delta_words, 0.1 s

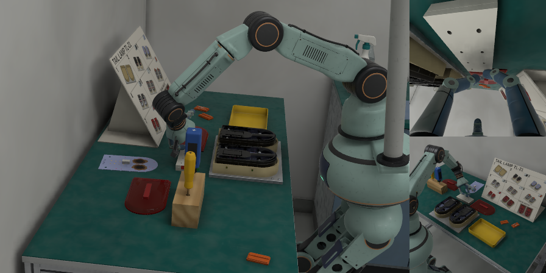R -4 817 1779, 25 75 62, -78 -23 59, 75, tips 0 -4 144, 17 10 148, -97 56 127. Base. Camera 871, 3 40 91, 100 -6 0

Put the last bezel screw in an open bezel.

R right 2 up 2 near 3 tipnear 4 ccw 4 tipright 1 close 1t500500500i498499499m500500501 B500500500
